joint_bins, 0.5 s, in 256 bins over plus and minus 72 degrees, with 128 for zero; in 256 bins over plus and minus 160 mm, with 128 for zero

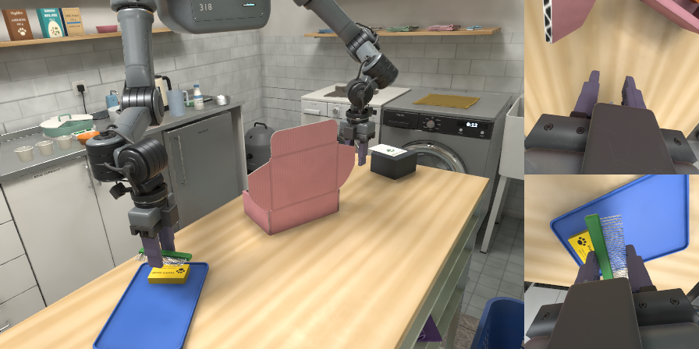R joints 14 7 26 75 -66 -90 -5, 462 -382 114, 0 0 -100, 69 -73 0, 40. L joints 17 45 -42 103 -84 -45 48, 338 266 125, 0 0 -100, -97 -24 0, 35. Torso joints 687. Base. Camera 1127 -501 559, -80 44 -40, 50 86 -6

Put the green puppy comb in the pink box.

102 103 129 167 128 117 146 100 128 128 128 128 128 128 128 94 128 128 128 128
